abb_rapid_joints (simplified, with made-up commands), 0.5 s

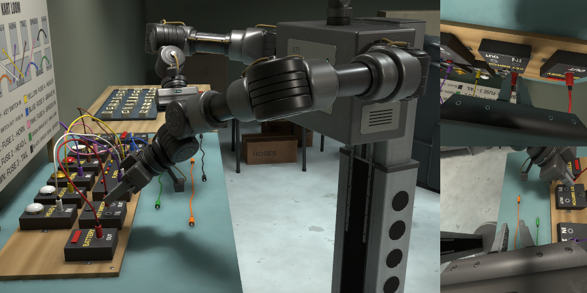R joints 94 43 -85 126 -54 5 94, 450 -84 180, 7 64 -76, 99 -11 0, 23. L joints 94 19 -112 96 -30 -31 -55, 671 32 85, 65 -38 -66, 50 87 0, 11. Torso joints 708. Base. Camera 884 1103 536, -39 -87 -30, -91 41 -1
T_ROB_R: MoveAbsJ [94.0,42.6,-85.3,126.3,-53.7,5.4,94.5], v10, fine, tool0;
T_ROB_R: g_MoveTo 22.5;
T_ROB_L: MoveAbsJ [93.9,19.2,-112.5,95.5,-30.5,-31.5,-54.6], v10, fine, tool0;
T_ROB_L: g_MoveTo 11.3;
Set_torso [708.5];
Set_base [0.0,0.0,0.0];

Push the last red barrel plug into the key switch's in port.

T_ROB_R: MoveAbsJ [94.0,42.6,-85.3,126.2,-53.7,5.4,94.5], v10, fine, tool0;
T_ROB_L: MoveAbsJ [92.9,19.1,-112.8,95.3,-29.4,-32.7,-55.1], v10, fine, tool0;
T_ROB_L: g_MoveTo 0.0;
